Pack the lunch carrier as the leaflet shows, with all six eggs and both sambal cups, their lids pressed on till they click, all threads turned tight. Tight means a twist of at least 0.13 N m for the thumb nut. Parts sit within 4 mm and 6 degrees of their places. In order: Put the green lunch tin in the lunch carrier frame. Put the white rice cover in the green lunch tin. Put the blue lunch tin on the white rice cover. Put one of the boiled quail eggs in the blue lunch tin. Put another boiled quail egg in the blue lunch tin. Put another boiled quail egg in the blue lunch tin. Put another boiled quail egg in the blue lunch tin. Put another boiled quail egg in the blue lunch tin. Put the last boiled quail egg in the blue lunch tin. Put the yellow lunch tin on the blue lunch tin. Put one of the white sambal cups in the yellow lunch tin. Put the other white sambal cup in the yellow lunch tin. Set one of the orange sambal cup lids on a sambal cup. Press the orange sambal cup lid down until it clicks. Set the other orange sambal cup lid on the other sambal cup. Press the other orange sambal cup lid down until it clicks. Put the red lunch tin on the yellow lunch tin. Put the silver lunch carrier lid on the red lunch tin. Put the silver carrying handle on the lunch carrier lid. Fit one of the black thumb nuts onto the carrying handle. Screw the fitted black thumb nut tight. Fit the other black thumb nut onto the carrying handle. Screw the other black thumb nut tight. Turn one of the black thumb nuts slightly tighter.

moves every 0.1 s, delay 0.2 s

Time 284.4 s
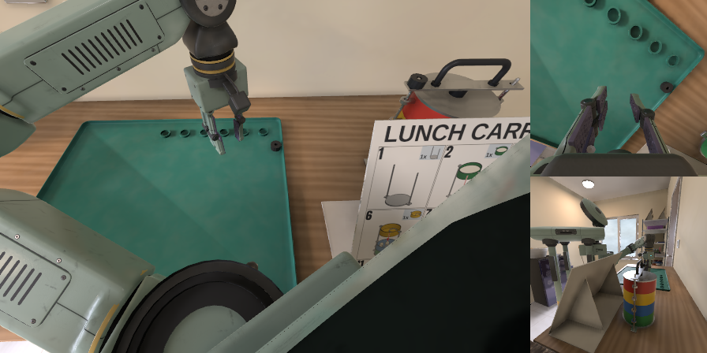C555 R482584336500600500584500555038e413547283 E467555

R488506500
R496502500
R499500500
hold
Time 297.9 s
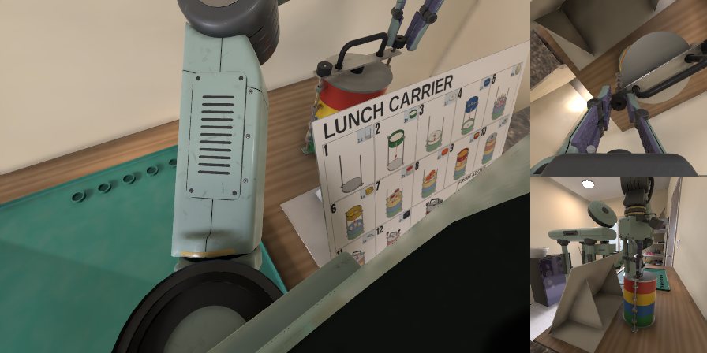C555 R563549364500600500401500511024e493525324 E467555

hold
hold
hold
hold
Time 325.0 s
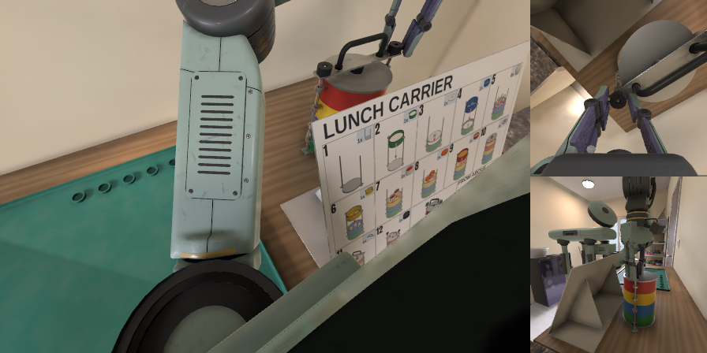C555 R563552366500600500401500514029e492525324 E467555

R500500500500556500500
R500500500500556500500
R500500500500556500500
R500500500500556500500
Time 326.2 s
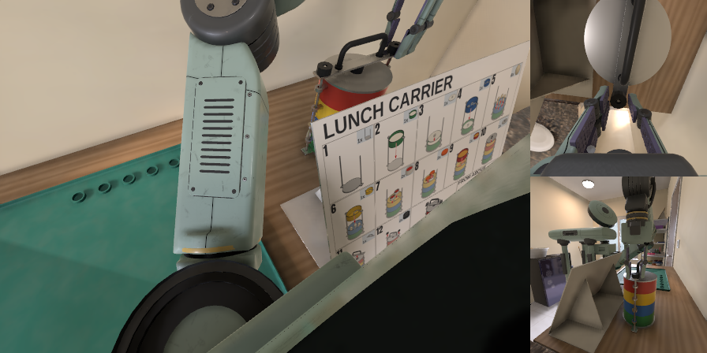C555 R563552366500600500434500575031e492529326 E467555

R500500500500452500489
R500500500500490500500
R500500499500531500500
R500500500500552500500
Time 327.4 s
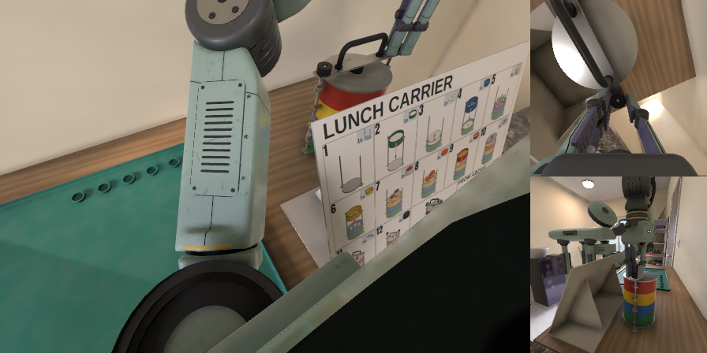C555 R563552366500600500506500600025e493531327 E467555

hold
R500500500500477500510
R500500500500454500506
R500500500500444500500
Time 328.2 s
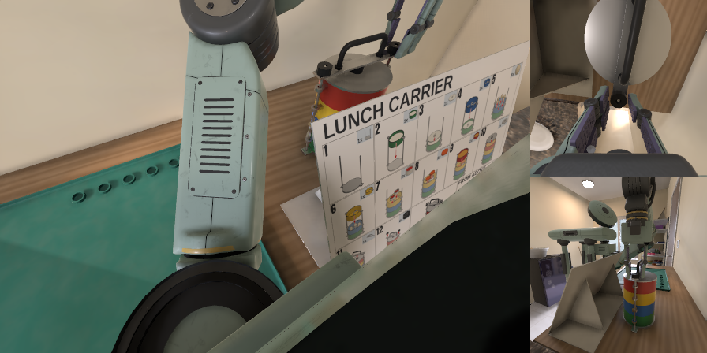C555 R564552366500600500442500581031e492528326 E467555

R499500500500452499489
R499500500500489500500
R500500500500531500500
R501500500500552500500
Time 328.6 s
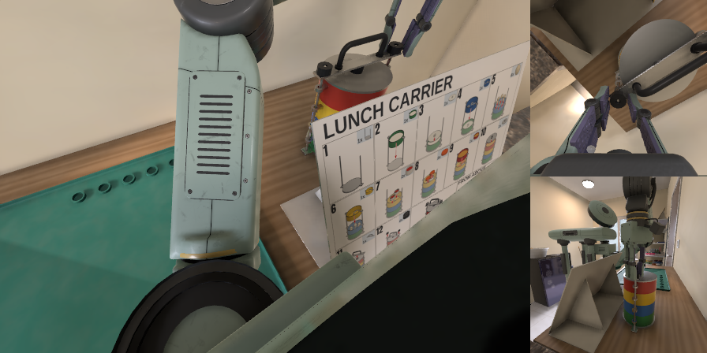C555 R563552366500600500401500514027e491525323 E467555

R501500500500556500500
R500500500500556500500
R500500500500557500500
R500500500500556500500
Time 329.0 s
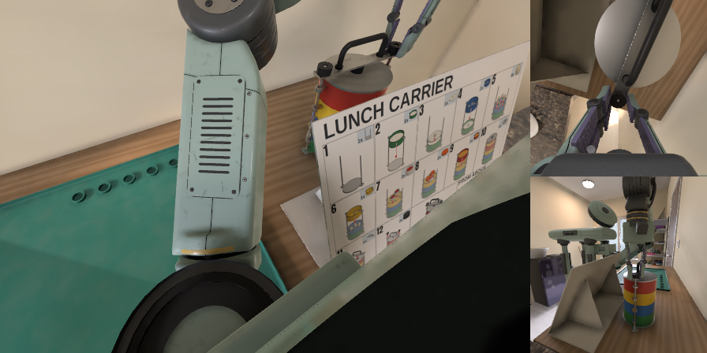C555 R563552366500600500427500569025e492528325 E467555

R500500500500549500510
R500500500500511500506
R500500500500470500500
R500500500500448500500
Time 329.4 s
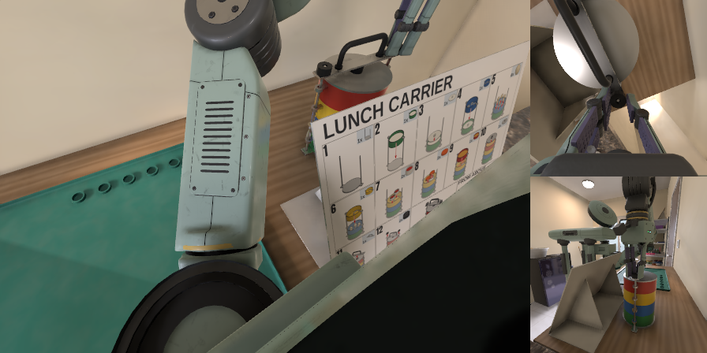C555 R564552366500600500501500600027e493531327 E467555

R500500500500443500500
R500500500500444500500
R499500500500443500500
R500500500500443500500
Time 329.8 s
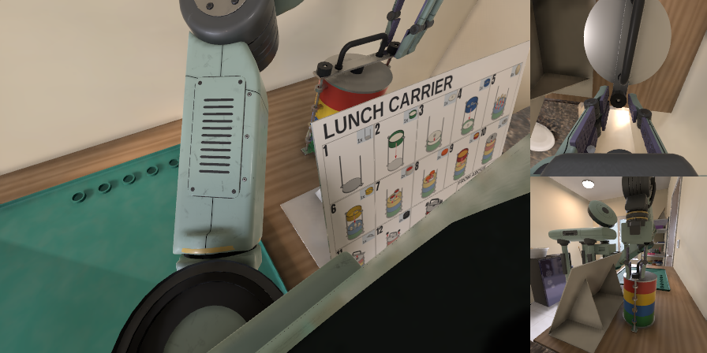C555 R564552366500600500434500575031e492528326 E467555

R500500499500451500489
R500500500500489500500
R500500500500530500500
R500501500500553500500
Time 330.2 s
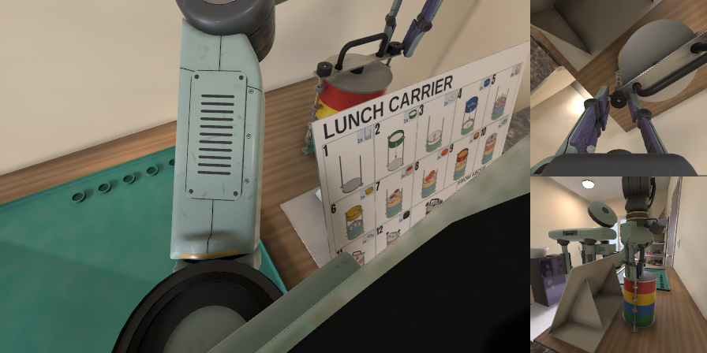C555 R564552366500600500401500517031e492525323 E467555

R500500500500557500500
R500500500499557500500
R500500501500556500500
R500500500500557500500
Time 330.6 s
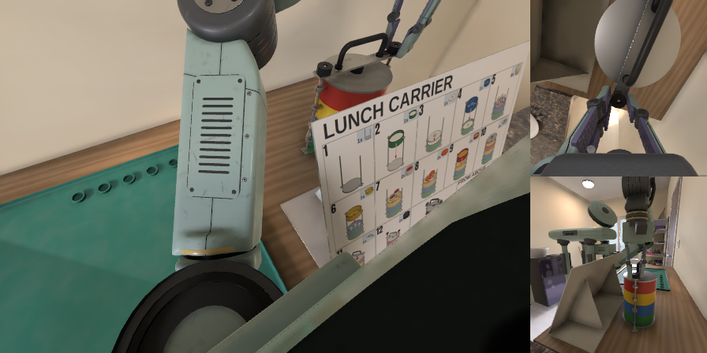C555 R563552366500600500428500569025e492527325 E467555

R500500501500549500510
R500500501500510500506
R500500500500470500500
R500500499500449500500
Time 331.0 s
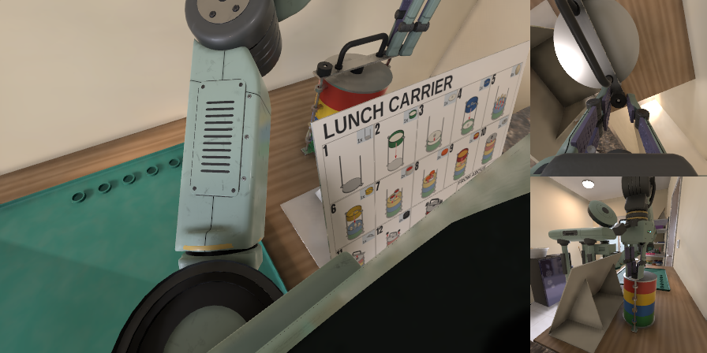C555 R564552366500600500497500600026e493531327 E467555

R500500500500444500500
R500500500500444500500
R499500500500444500500
R500500500500444500500
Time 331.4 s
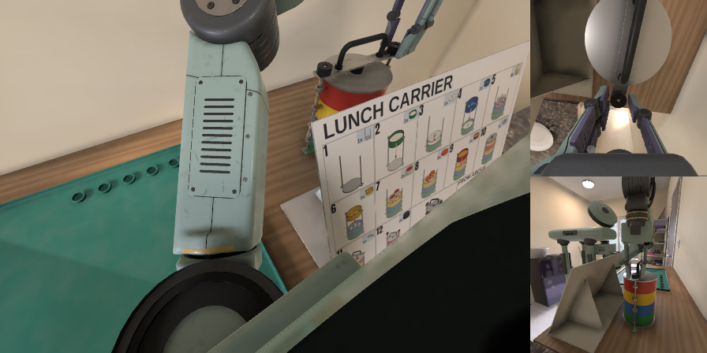C555 R564552366500600500433500575031e492528326 E467555

R500500500500452500489
R500500500500490499500e499502501
R500500500500531500500
R500501500500553500500
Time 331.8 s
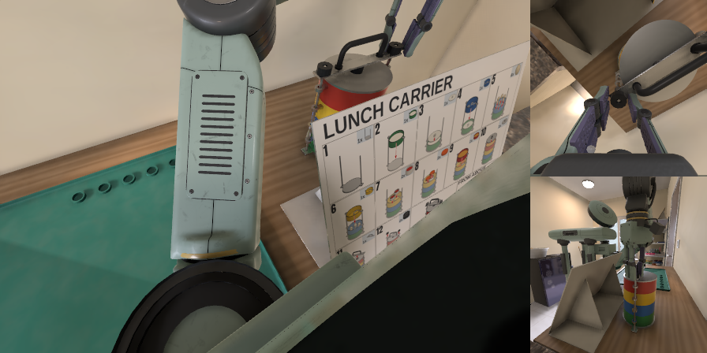C555 R563552366500600500401500513029e492525323 E467555

R501501500500556500500
R501501500500557500500
R501501500500556500500
R501501500500557500500
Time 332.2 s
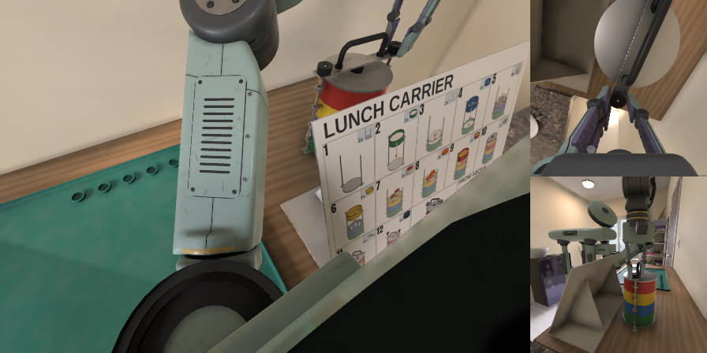C555 R563551366500600500434500575025e492528325 E467555

R501501500500554500500
R501500500500533500500
R500500500499513500500
hold
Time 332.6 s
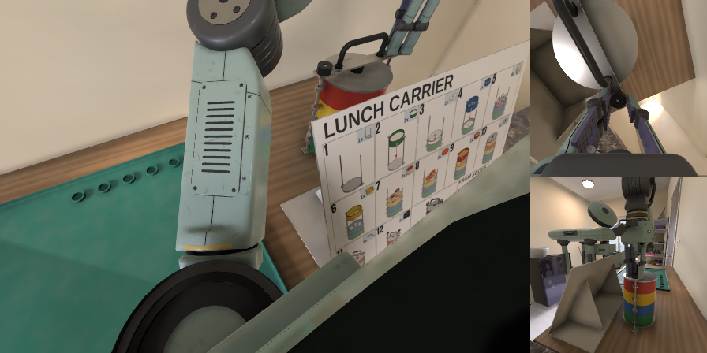C555 R564551366500600500505500600025e493531327 E467555

R500500500500501500500
hold
hold
R500500500500500500510
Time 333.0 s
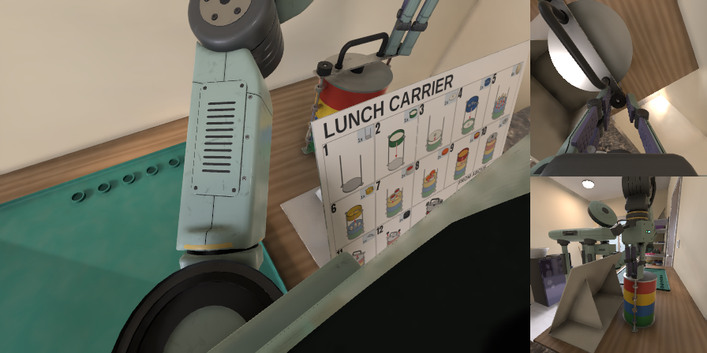C555 R563551366500600500511500599025e493532327 E467555

R500500500500500500506
hold
hold
R500500500500496500500
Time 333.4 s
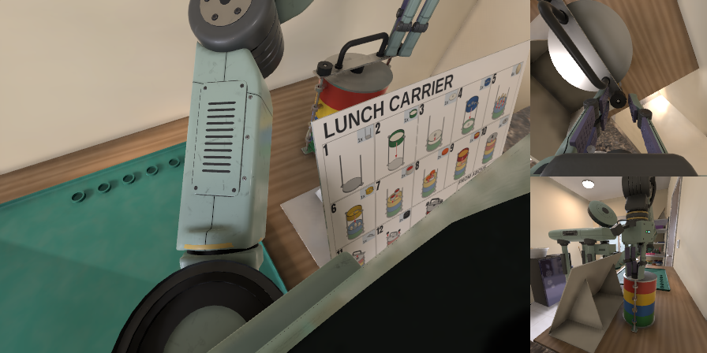C555 R563551366500600500511500599031e494532327 E467555

R500500500500477500500
R500500500500457500500
R500500500500446500500
R500500500500443500500
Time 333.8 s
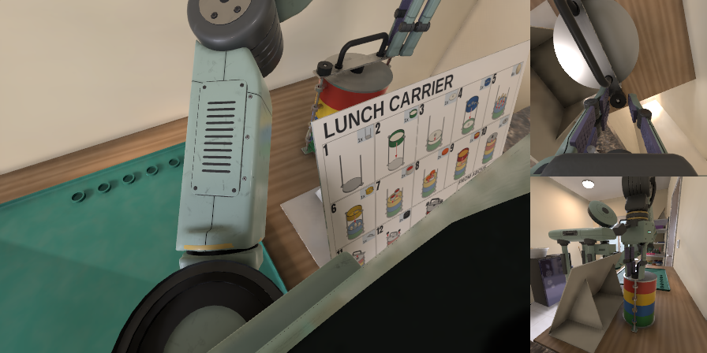C555 R564551366500600500497500600031e493531327 E467555

R500500500500443500500
R500500500500443500500
R499500500500444500500
R499500500500452500486
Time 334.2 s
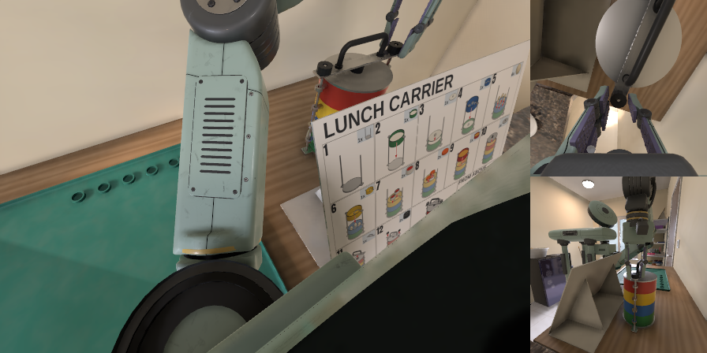C555 R564551366500600499419500559031e493528325 E467555

R500500500500488500500
R501500499500530500500
R501500500500553500500
R501500500500556499500
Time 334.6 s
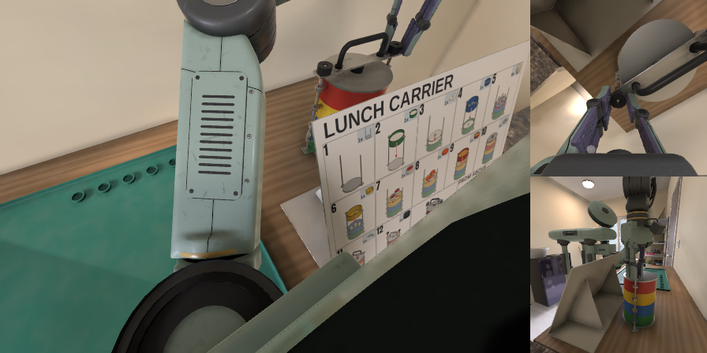C555 R563551366500600499402500517025e492525324 E467555

R501500500500557499500
R501500500500558500500
R501500500500557500500
R501500500500554500500
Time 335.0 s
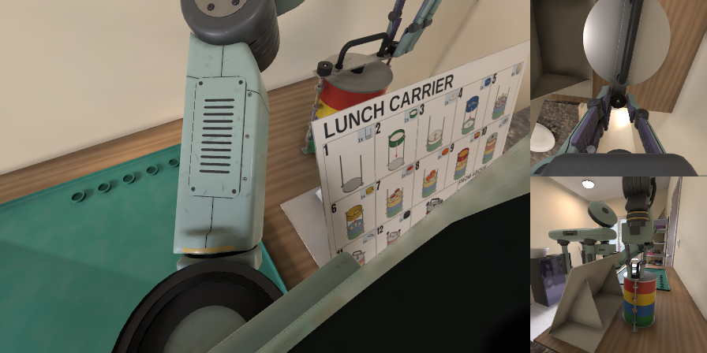C555 R563551366500600500443500582024e493529326 E467555

R500500500500533500500
hold
R500500500500502500500
hold
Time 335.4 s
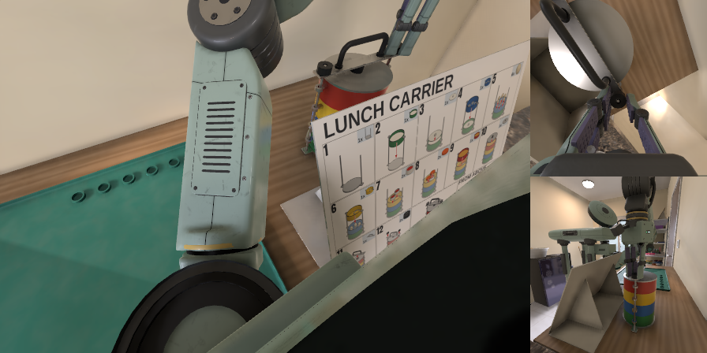C555 R564551366500600500509500600024e493531327 E467555

R500500500500501500510
R500500500500501500506
hold
hold
R500500500500497500500
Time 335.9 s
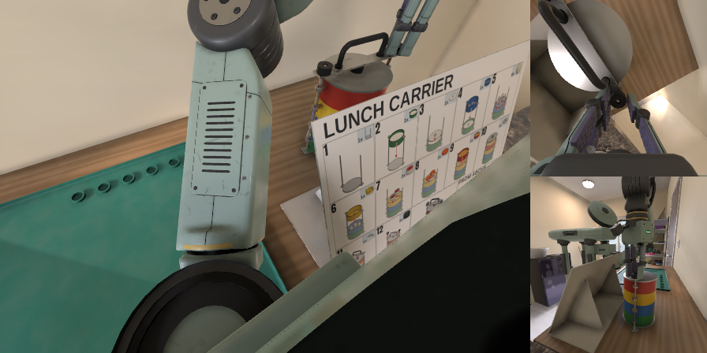C555 R564551366500600500511500599030e493531327 E467555

R500500500500482500500
R500500500500467500500
R500500500500459500500
R500500500500457499500
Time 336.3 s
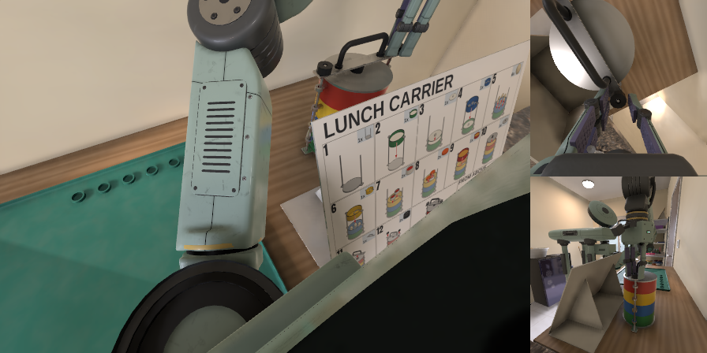C555 R564551366500600500506500600031e493531327 E467555

R500500500500458500500
R499500499500457500500
R500500500500456500500
R500500500500463500486
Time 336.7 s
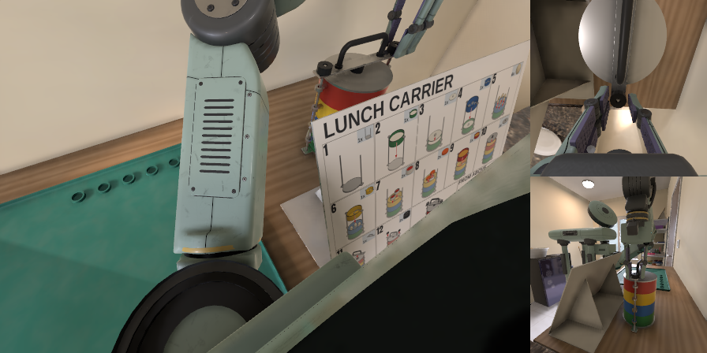C555 R564551366500600500443500582030e493529326 E467555

R500500500500492500500
R500500500500523500500
R500500500500540500500
R500500500500544500500
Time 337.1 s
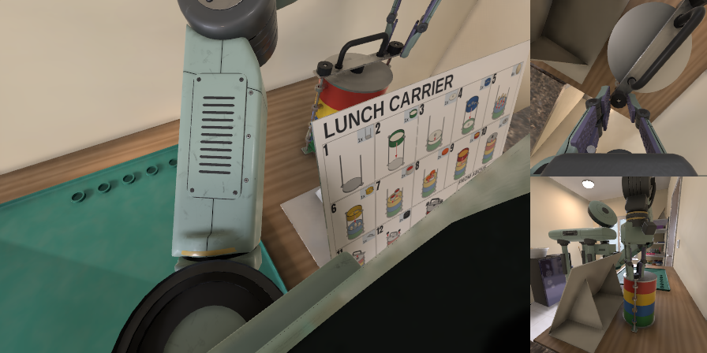C555 R563551366500600500414500551025e492526324 E467555

R500500500500543500500
R500500500500544500500
R500500500500544500500
R500500500500541500500
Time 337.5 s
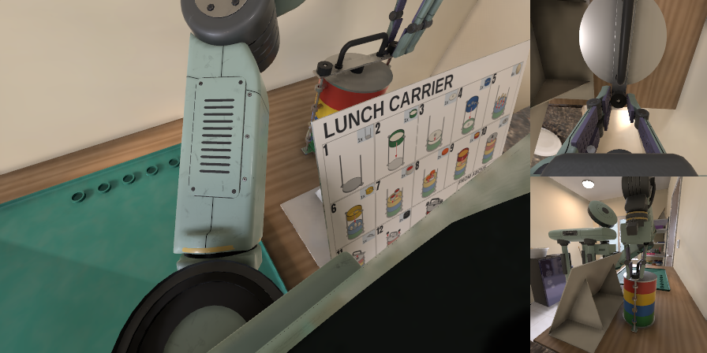C555 R564552366500600500456500590025e493529326 E467555

R500500501500527500500
R500500501500511500500
hold
hold
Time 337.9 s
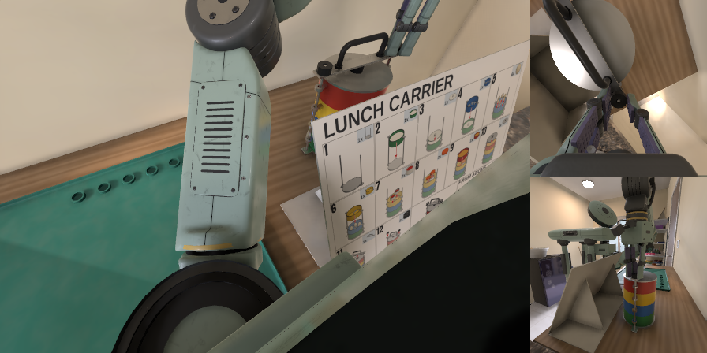C555 R564552366500600500508500600025e493531327 E467555

R500500500500501500510
R500500500500501500506
hold
hold
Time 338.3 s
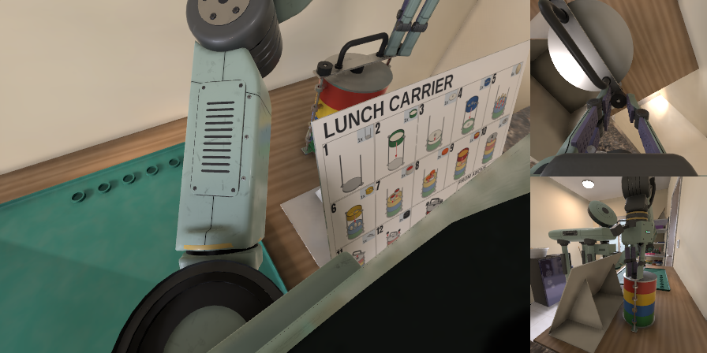C555 R564552366500600500510500599025e493531327 E467555

R500498500
R500490500e503490495
R500481500501499499500e505483491
R500476498503499498500e502483489
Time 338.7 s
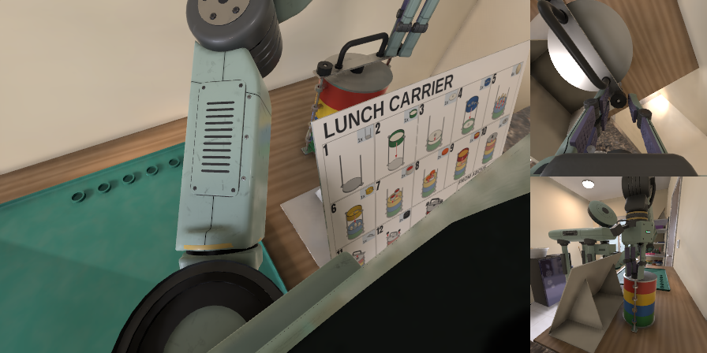C555 R564551366500600500511500599031e493531327 E467555

R498478494504498497500e495486491
R492484480503493498500e480489493
R486490465502487498500e467493495
R476496458501485499500e458496494
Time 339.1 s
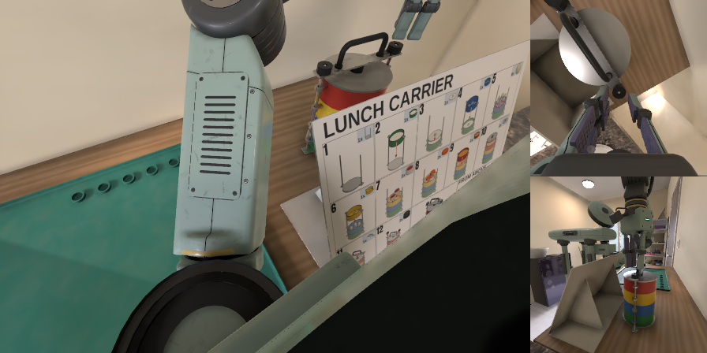C555 R563543365502600503509496600031e493525323 E467555

R467499458499485499500e454498491
R460501461498486500500
R456502467497486500500
R454505478497486501500
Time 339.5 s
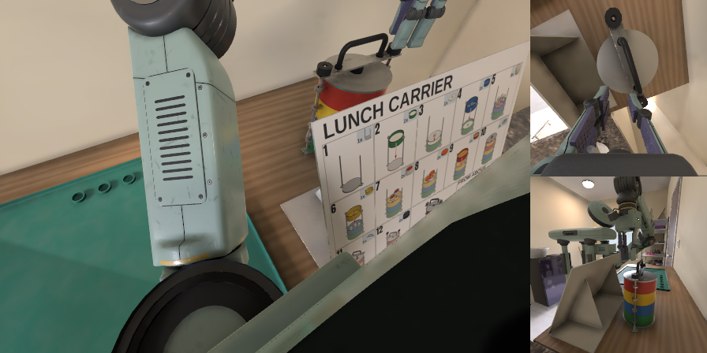C555 R554540349503600506489494599031e477522320 E467555

R456508492496486501500
R463513509496486501500
R470516520496487502500
R480514521496491502500
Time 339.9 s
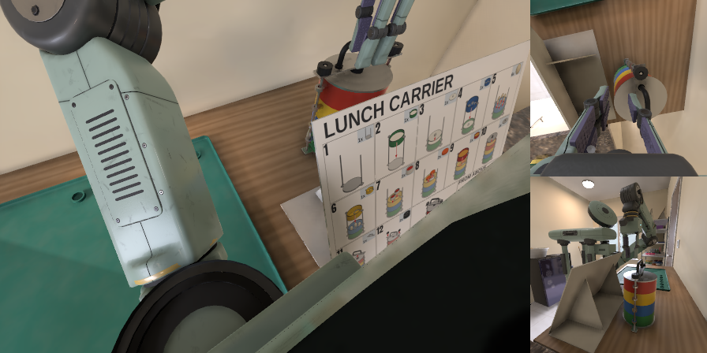C555 R536542340502600504470497595031e458523314 E467555

R490509515498495501500
R495504508
R498501503500499500500
hold
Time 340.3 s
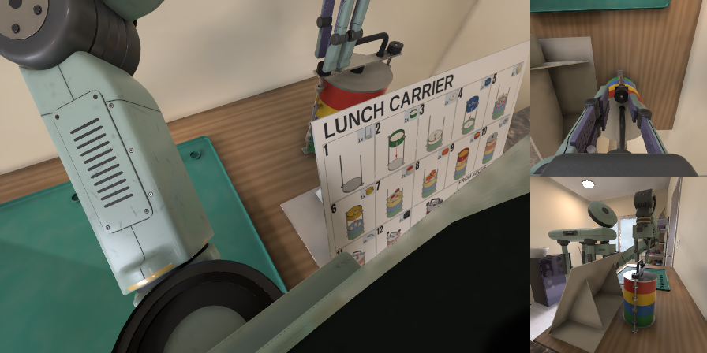C555 R527547346500600500457500591031e453526314 E467555

hold
hold
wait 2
R501504500
R501508500
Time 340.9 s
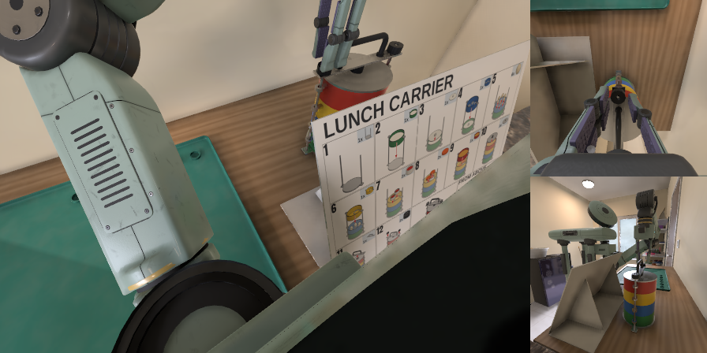C555 R526548348500600500456500590031e453526314 E467555

R501509500500500501500
R501507500
R501504500
R500502500
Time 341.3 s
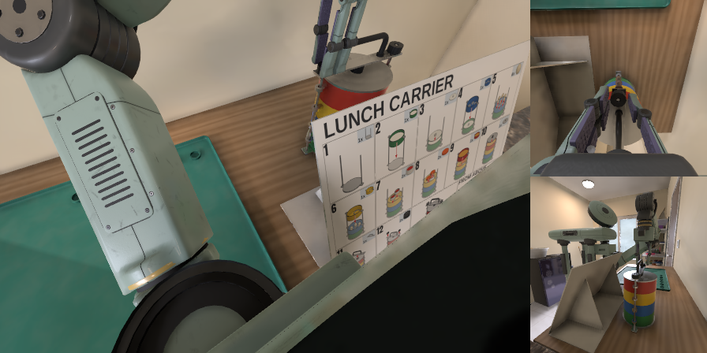C555 R527550348499600500456500590031e452527314 E467555

hold
hold
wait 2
R500500500501500500486
hold
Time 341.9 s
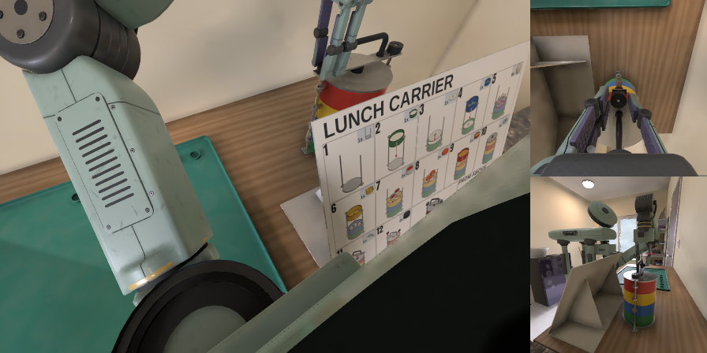C555 R527551348499600500456500590031e452527314 E467555

hold
hold
hold
hold
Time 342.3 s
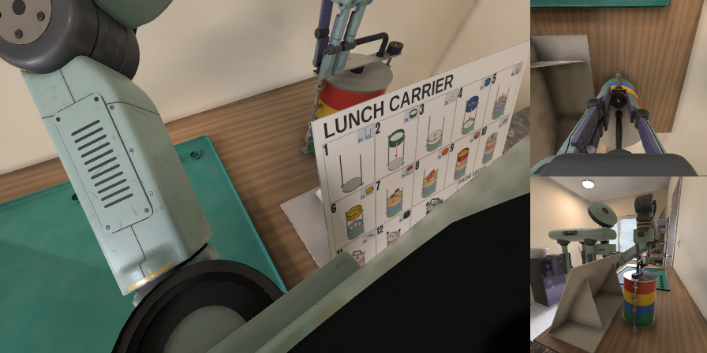C555 R527551348499600501456499590025e452527314 E467555

R500500500499503500500
R500500500499520500500
R500500500499538500500
R500500499500548500500e502513510
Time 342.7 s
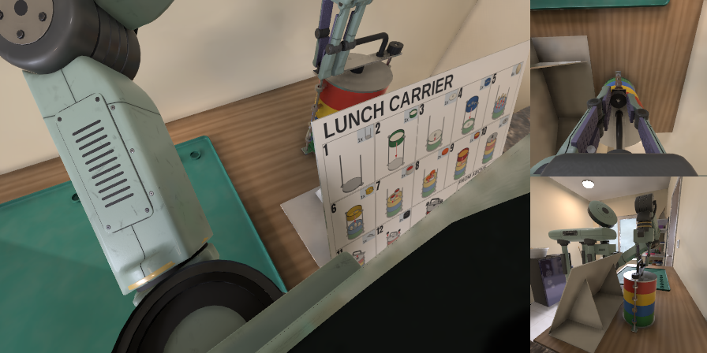C555 R527551348500600500460500592024e452528314 E467555

R499500500500548500500e501506505
R499500500500536500500e500501501
R500500500500500500500e500500500
R500500500500487500504
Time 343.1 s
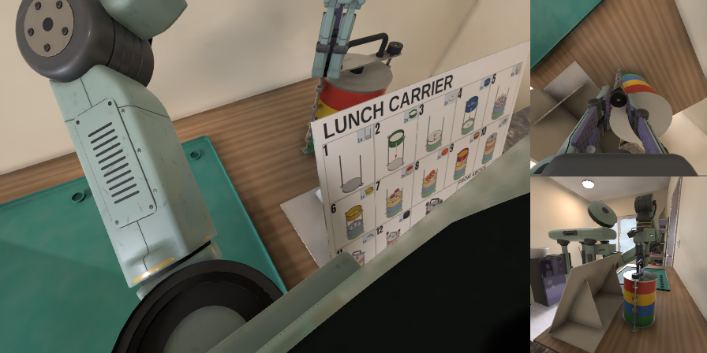C555 R527552348500600500523500597024e453532318 E467555

hold
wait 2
R500500500500500500500
R499500500500506500500
R499500500500512500500e500500500
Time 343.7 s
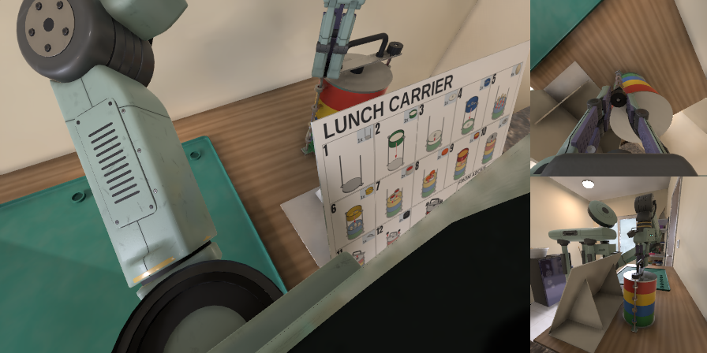C555 R527552348500600500517500599024e453532318 E467555

R499500500500510500500
hold
hold
R499500500500501500510
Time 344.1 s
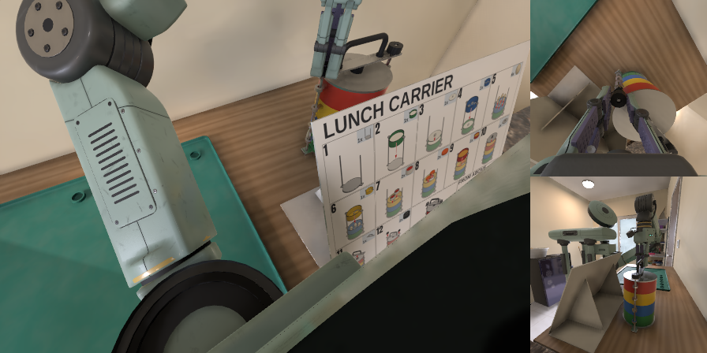C555 R527551348500600500527500596024e453532318 E467555

R499500500500501500506
hold
hold
R501498500
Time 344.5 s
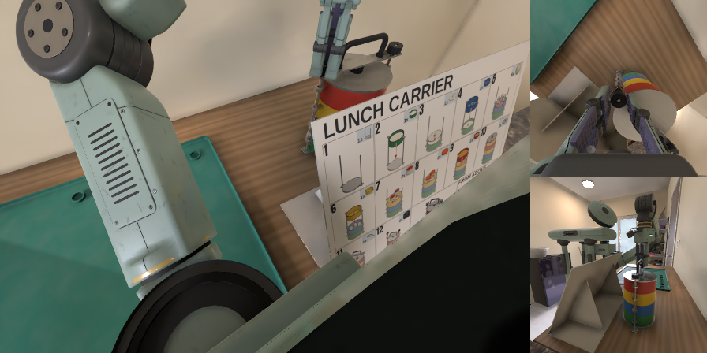C555 R527551348500600500528500596030e453533318 E467555

R501492500e502492496
R499486498e502486492
R491486490e494486487
R482489480e483490483
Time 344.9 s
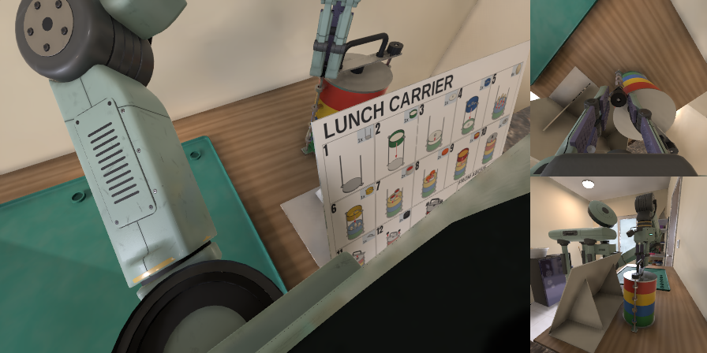C555 R527550348500600500528500596031e453531317 E467555

R474496469e471498479
R469502462500500500519e465503476
R468506462e465507476
R471506466e470508478
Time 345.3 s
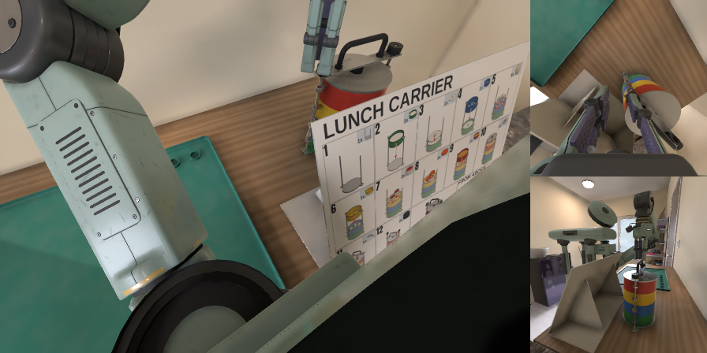C555 R522546342500600500528500596031e446528310 E467555

R479505475e479506483
R487503484e487504489
R494502493
R498501498
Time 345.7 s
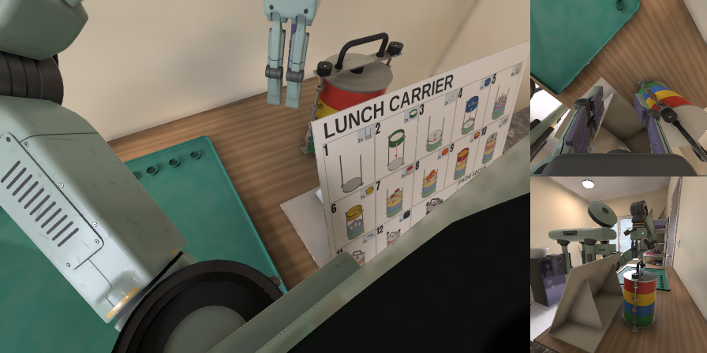C555 R509548326500600501528499596050e433530301 E467555

hold
hold
hold
hold
